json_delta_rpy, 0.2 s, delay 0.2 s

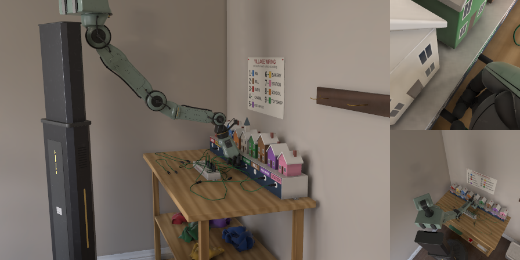R 666 -337 44, 46 35 -82, -27 -82 -50, 0, tips 19 47 129, 24 70 131, 8 54 75, -14 52 67. Base. Camera -1096 -1793 613, 70 69 -17, 70 -71 -2

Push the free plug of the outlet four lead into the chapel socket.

{"arm": {"position": {"x": -0.5, "y": 0.1, "z": 0.3}, "rotation": {"roll": -0.1, "pitch": 0.0, "yaw": 0.2}, "grip": 0.17, "thumb": {"thumb_x": -1.1, "thumb_y": -22.9, "thumb_z": 5.3}, "index": {"index_x": -2.8, "index_y": 21.8, "index_z": 4.6}, "middle": {"middle_x": 0.0, "middle_y": -0.6, "middle_z": 2.8}, "ring": {"ring_x": 0.0, "ring_y": -0.3, "ring_z": 6.0}}, "base": {"forward": 0.4, "left": 0.0, "turn_left": 0.0}}
